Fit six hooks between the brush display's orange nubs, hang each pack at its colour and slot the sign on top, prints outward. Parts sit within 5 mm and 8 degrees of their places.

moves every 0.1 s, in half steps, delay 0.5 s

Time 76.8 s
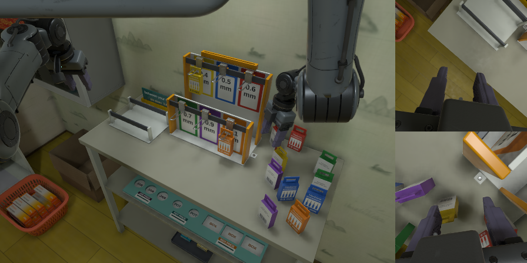C541 R560658423487599495466500594063e554567351 L408611435501594534600500496040e415565328

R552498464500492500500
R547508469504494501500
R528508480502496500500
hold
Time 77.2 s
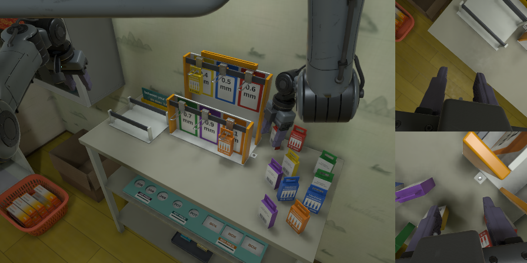C541 R560658423487599495466500594063e554567351 L408611435501594534600500496040e415565328

R500500502
hold
R502500499
R515498489500504500500
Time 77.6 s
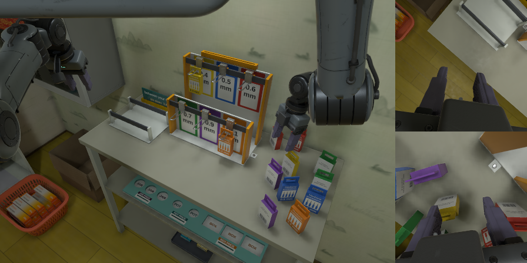C541 R570658416487599495462500592063e559565347 L408611435501594534600500496040e415565328

R530496481498510500500
R537500476500512500500
R533504482502512500500
R520504486
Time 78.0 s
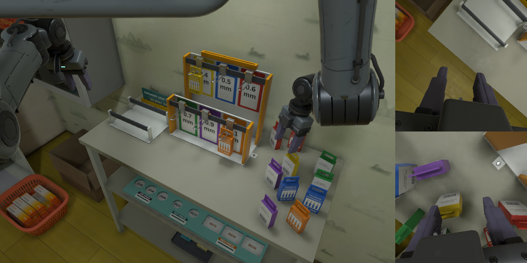C541 R571658415487599495461500592063e559565347 L408611435501594534600500496040e415565328

R507500496
hold
hold
R500516502500492500500e502500509
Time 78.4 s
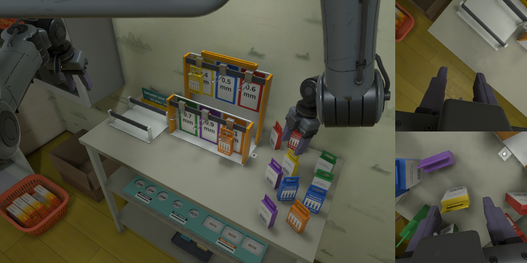C541 R576658412487599495467500594063e561564345 L408611435501594534600500496040e415565328

R500534502500482500500e509498515
R498550501500482500500
R498560500500488500497
R499556498500494500496
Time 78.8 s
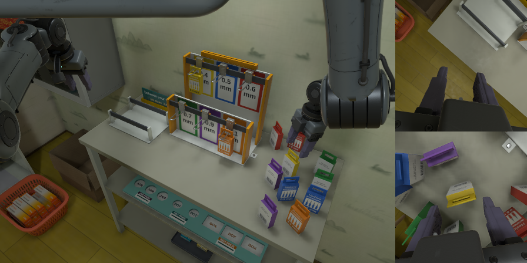C541 R579658410487599496470500595063e562564344 L408611435501594534600500496040e415565328

R499542498
R500522500
R500506500500498498497
hold
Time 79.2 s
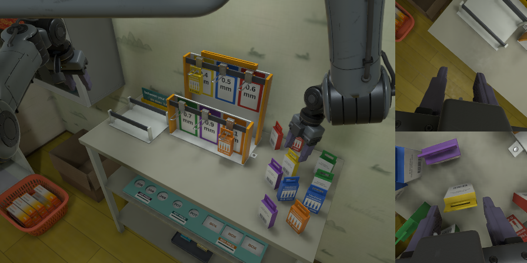C541 R579665410487599494460500592063e564564347 L408611435501594534600500496040e415565328

R500500498500500500497
hold
R500500502500500500497
hold
